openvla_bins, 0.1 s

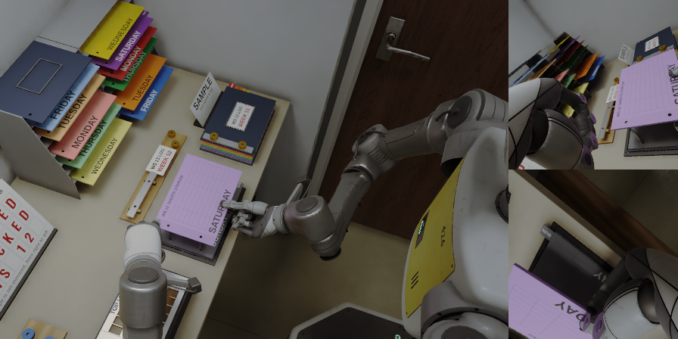R -68 89 1206, -95 -28 14, -4 54 84, 0, tips 17 43 133, 18 56 135, 7 49 68, -11 47 60. L -209 166 1046, -13 33 94, 18 94 -30, 0, tips 25 -66 94, 24 -59 109, 6 -43 69, -11 -41 63. Base. Camera 1128, 8 -57 -82

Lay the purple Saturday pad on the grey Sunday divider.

128 128 128 129 130 127 0 128 128 128 128 128 128 128 128 128 128 128 128 128 128 128 128 128 128 0 128 129 129 128 128 128 128 128 128 128 128 128 128 128 128
